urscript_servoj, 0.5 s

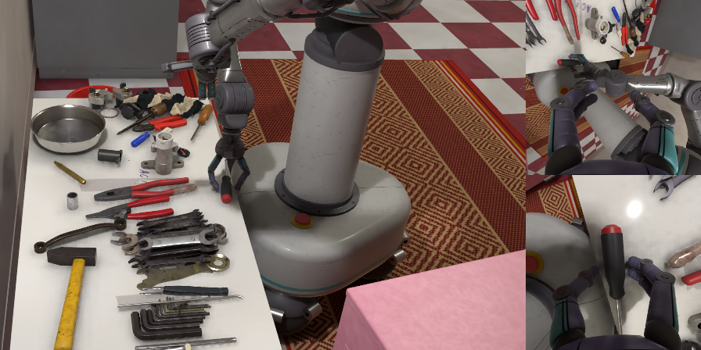R joints 55 -3 53 71 49 32 -65, 217 70 15, 5 34 -94, 98 -17 -1, 30, tips 0 -21 96, 8 21 97, -8 21 97. L joints 122 44 26 113 -14 -33 88, 288 119 274, -11 -66 -74, 5 -75 66, 34, tips 0 23 97, 8 -22 97, -8 -22 97. Torso joints 15. Camera 475 1153 838, -24 -78 -58, -97 21 11
servoj([0.9555, -0.0449, 0.9229, 1.2431, 0.8552, 0.5533, -1.1340]) # right
rq_move(163) # right
set_thumb([0.000, -0.021, 0.096]) # right
set_index([0.008, 0.021, 0.097]) # right
set_middle([-0.008, 0.021, 0.097]) # right
servoj([2.1328, 0.7656, 0.4590, 1.9641, -0.2438, -0.5785, 1.5380]) # left
rq_move(152) # left
set_thumb([0.000, 0.023, 0.097]) # left
set_index([0.008, -0.022, 0.097]) # left
set_middle([-0.008, -0.022, 0.097]) # left
set_torso([0.015])

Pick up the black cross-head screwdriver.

servoj([0.9429, -0.0598, 0.9175, 1.2076, 0.8688, 0.5393, -1.1498]) # right
rq_move(192) # right
set_thumb([0.000, -0.015, 0.096]) # right
set_index([0.008, 0.014, 0.097]) # right
set_middle([-0.008, 0.014, 0.097]) # right
servoj([2.1323, 0.7657, 0.4595, 1.9624, -0.2433, -0.5801, 1.5377]) # left
